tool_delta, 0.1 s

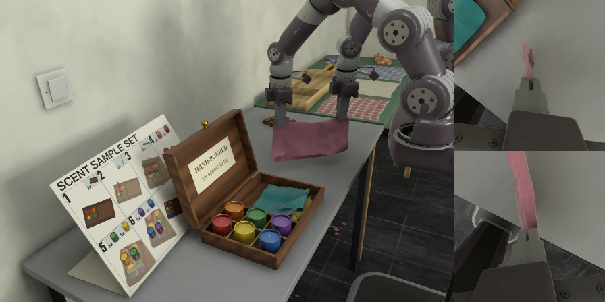R 348 469 1150, -2 100 0, -16 0 99, 2. L 143 466 1115, -1 100 1, -15 -1 99, 2. Base. Camera 650, -3 45 89, 100 6 0

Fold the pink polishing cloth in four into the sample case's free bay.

R500500500500500500501 L500500500500500500501 B500500500
